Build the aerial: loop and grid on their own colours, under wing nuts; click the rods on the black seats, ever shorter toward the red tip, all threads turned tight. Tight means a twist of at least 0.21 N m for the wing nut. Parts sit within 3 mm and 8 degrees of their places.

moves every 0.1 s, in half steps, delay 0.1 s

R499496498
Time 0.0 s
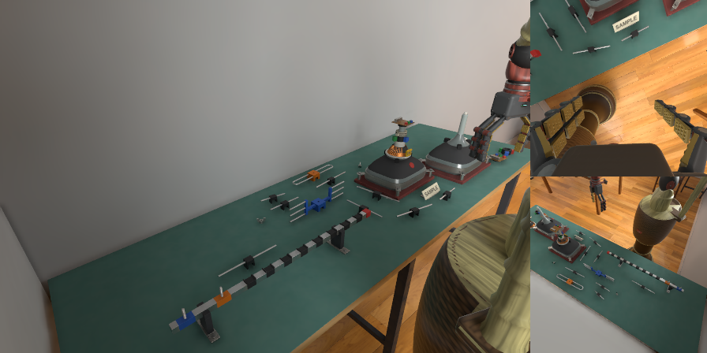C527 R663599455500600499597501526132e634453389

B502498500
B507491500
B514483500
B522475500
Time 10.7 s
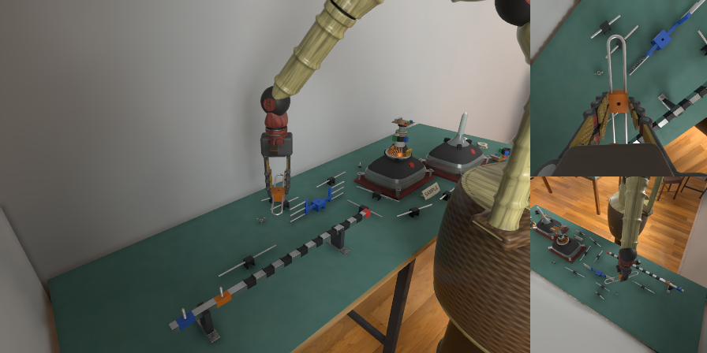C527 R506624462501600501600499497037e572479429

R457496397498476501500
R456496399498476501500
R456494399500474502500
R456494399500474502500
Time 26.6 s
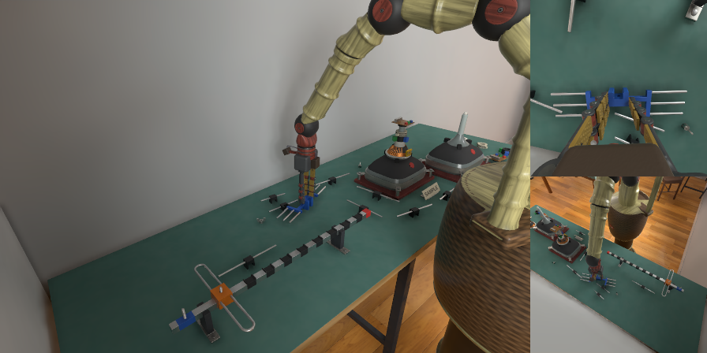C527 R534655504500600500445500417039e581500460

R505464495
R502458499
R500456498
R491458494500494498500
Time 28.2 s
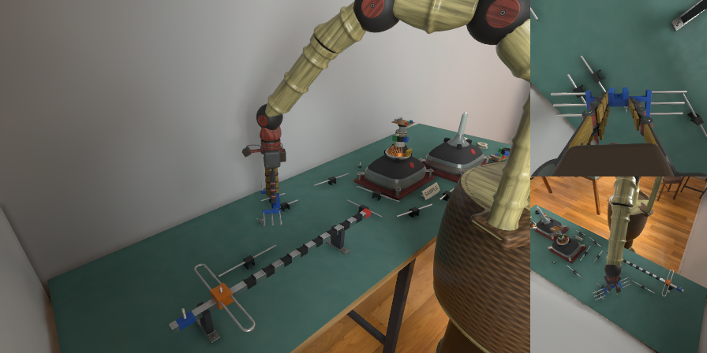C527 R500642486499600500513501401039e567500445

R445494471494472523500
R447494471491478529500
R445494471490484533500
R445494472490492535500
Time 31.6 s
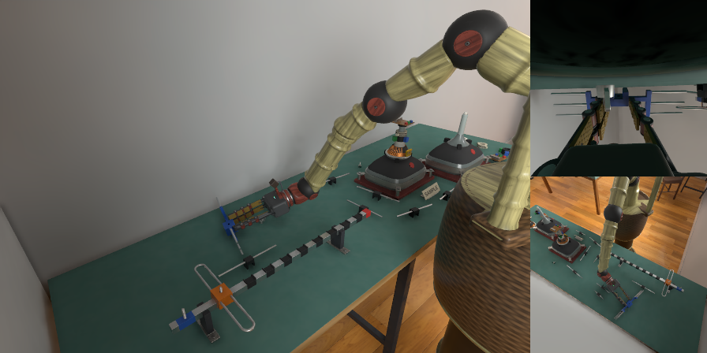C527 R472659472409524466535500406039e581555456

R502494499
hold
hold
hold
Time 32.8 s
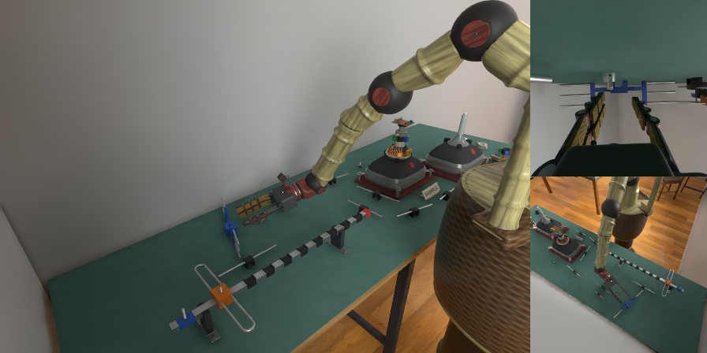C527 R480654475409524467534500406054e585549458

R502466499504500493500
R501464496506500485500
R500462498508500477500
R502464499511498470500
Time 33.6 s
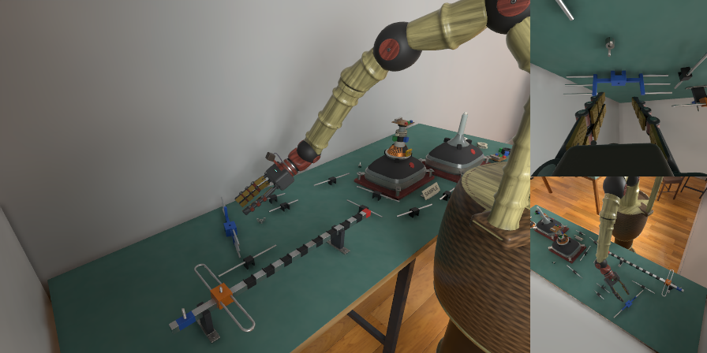C527 R480642475425560472534500406054e583518452

R497494497512498466500
R493496496512496468500
R489496493513490472500
R491498494512484476500
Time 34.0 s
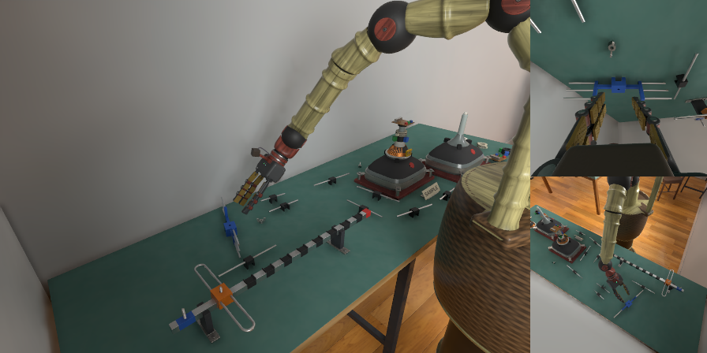C527 R479642474442578476538500408054e576509449

R489496493511478480500
R492496492509476480500
R490496491511474480500
R490496491512472482500
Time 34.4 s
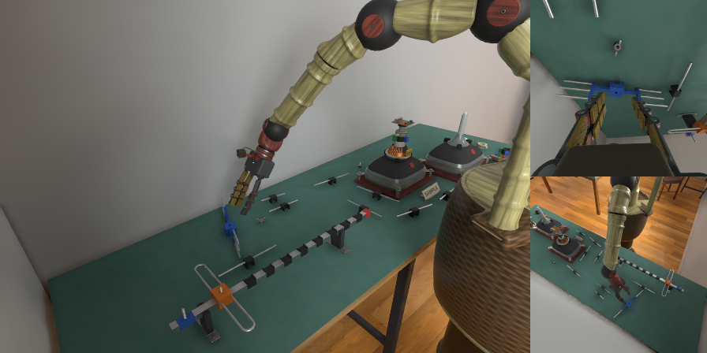C527 R476643473459587474554500416054e569509449

R492498492514470483500
R492496492514472483500
R489496493516472483500
R489496493516472483500
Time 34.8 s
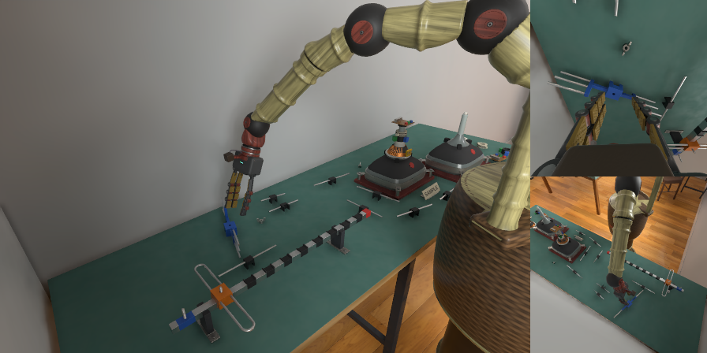C527 R473643472477594477571500430054e562512446

R489496493518472486500
R489496493517472488500
R489496495519472488500
R491496494519472488500
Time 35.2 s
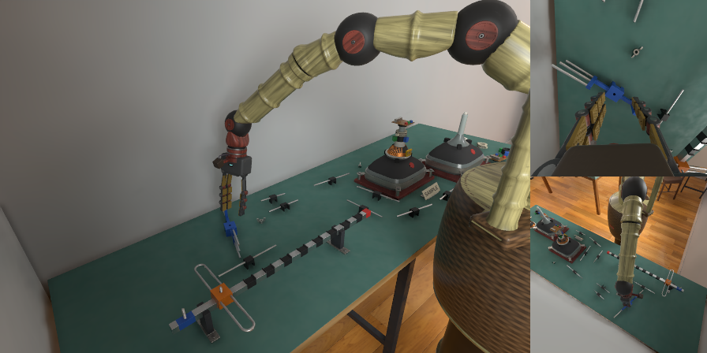C527 R470643471491599486585500447054e556516441

R491494494519472490500
R491496494518470492500
R493496494515468495500
R495496495511466496500
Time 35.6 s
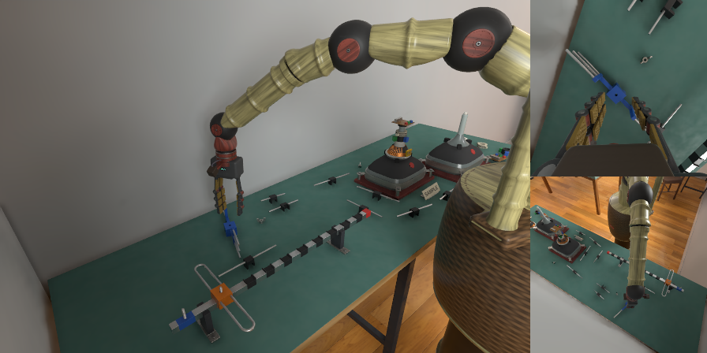C527 R468643470499600498595500467054e553519436

R497496497504464499500
R500500498502464500500
R504502499500464500500
R503502497500464500500
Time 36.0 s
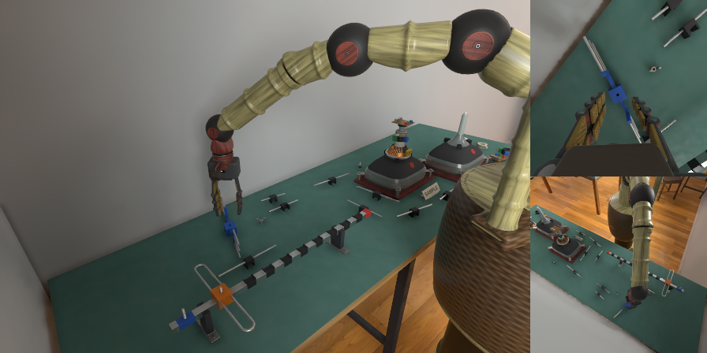C527 R467644470500600500600500495054e552520435

R503502497500464500500
R503502497502464500500
R502500499502464500500
R502500499500468500500
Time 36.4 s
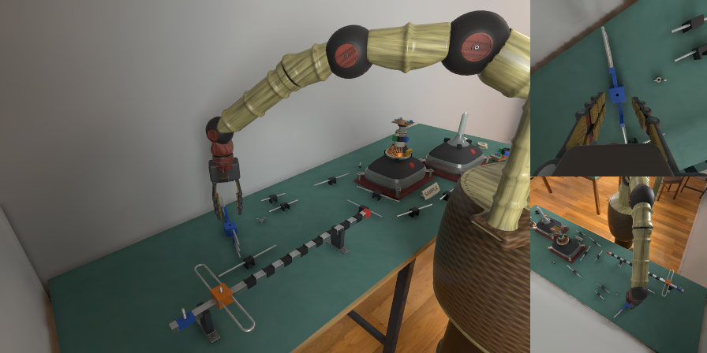C527 R467645470500600500597500522054e552521435

R504500499500476500500
R504498499500486500500
R502494499500494500500
hold
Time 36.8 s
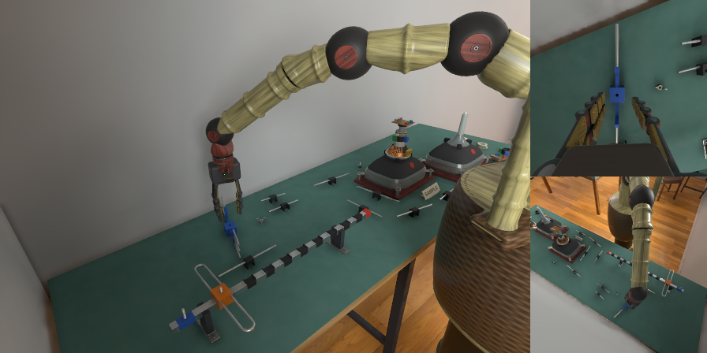C527 R467646470500600500594500534054e551521435

hold
hold
R500508498500506502500
R497520497500512502500
R499534498
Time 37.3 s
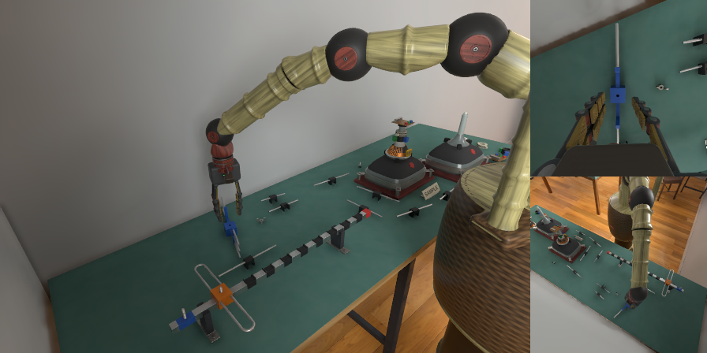C527 R466648470500600500595500530054e551524435

R500540498
R504538499
R502528499502500500475
R504516499
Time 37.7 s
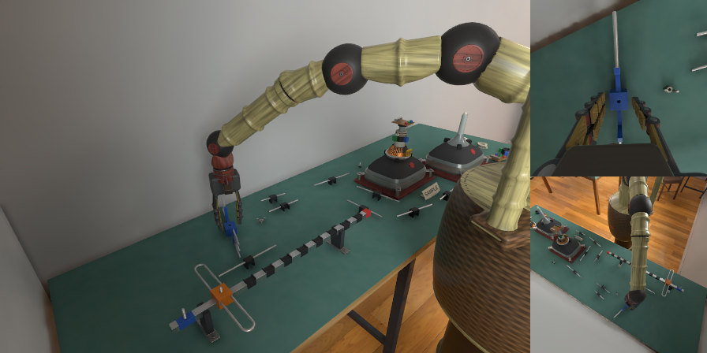C527 R466657470500600500596500529054e550531436

R505508497
R504502499
hold
hold
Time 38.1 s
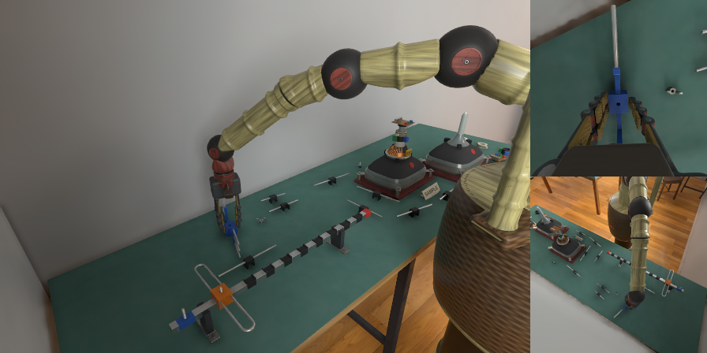C527 R466659470500600500596500529038e550532436

hold
hold
hold
R502486499
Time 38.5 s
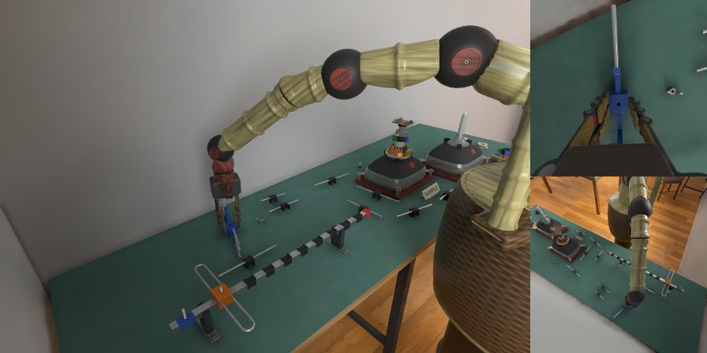C527 R466659470500600500596500529037e550532436

R503474497
R501446488
R500422475500498500500
R497408454500496500500
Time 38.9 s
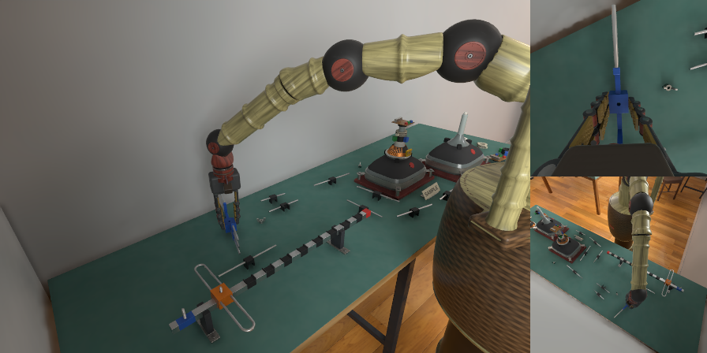C527 R465649467499600501595500530037e551523434

R495412435498494500500
R491420424499492498500
R490426420500492498500
R490438411500492500500
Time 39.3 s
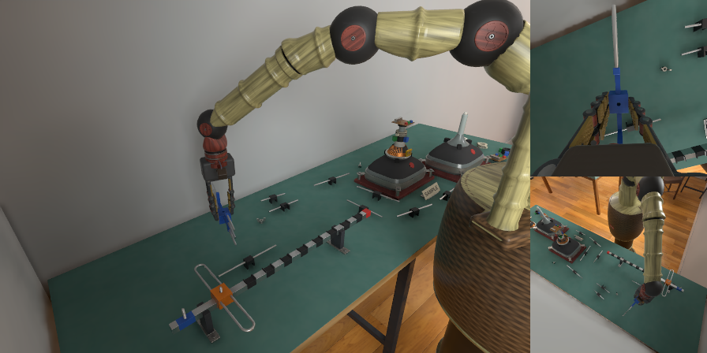C527 R464632452500600501594500535037e552509425

R490448405498490500500
R489468401498490500500
R488486396498490500500
R489496392500490500500
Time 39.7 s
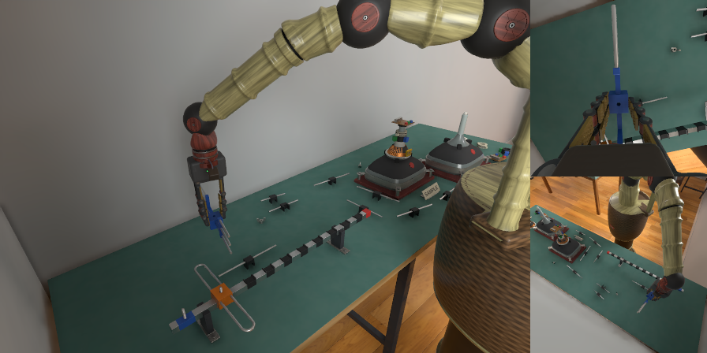C527 R461625431500600500591500542037e551503413

R489496392500490500500
R488496394500490500500
R488496394498488500500
R488496394498488501500
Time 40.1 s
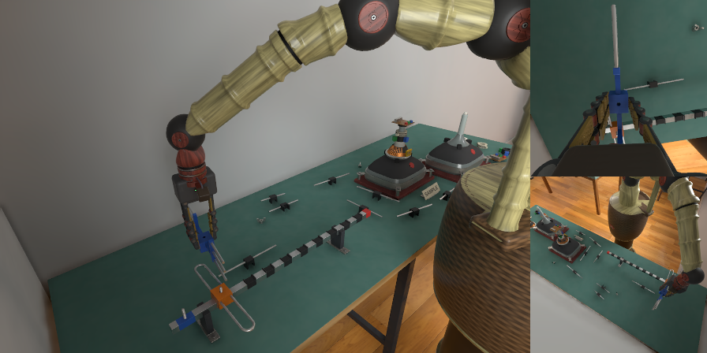C527 R457626407501600501587499549037e549503401

R488494394500490502500
R488494394500490502500
R488496394498490500500
R488502403498490500500
